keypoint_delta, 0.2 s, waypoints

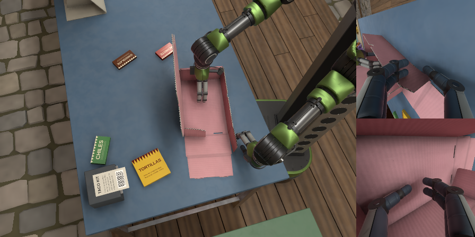R 95 1082 611, 1 86 -51, 3 -51 -86, 22, tips 0 -16 142, 12 22 147, -12 22 146. L 241 1059 400, -23 71 66, 23 70 -67, 29, tips 0 23 146, 12 -22 147, -12 -22 146. Base. Camera 1105, 0 90 43, 100 0 0

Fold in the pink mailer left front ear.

R501506498501505509501494491t500489505i500500500m500500500 L499501500503505495501499501t500500500i500500500m500499500 B500500500
